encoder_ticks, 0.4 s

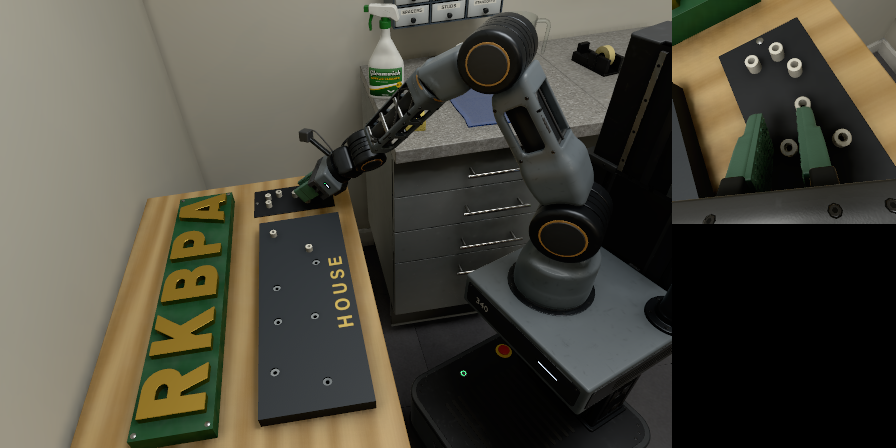R joints 60 25 116 -57 -20 -138, 380 -447 889, 62 -50 -60, -63 -78 0, 23. Torso joints 406. Base. Camera 654 380 1523, -29 -70 -65, -89 45 -9
2732,2332,3362,1403,1816,475,23,406,0,0,2048

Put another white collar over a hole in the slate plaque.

2731,2345,3363,1435,1809,441,23,406,0,0,2048
